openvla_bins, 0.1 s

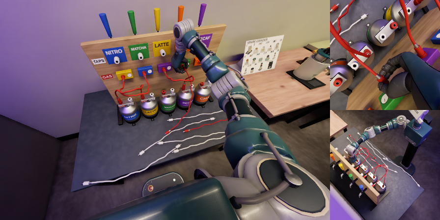R 122 -256 682, 56 13 82, -72 57 40, 12, tips 15 34 124, 23 62 125, 7 61 125, -11 43 56, -22 42 50. Base. Head -16 56. Camera 719, 0 -56 -83

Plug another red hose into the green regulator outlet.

128 128 128 128 128 128 0 128 128 128 128 128 128 128 128 128 128 128 128 128 128 128 128 128 128 128 128
